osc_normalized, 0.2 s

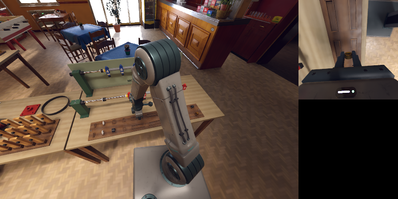R 397 185 103, 0 0 -100, -99 -13 0, 23. Base. Camera 0 143 765, 65 -6 -76, -9 -100 0

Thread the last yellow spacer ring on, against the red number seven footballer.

[0.101, -0.270, 0.023, 0.000, 0.000, 0.000, 0.99, 0.000, 0.000, 0.000]
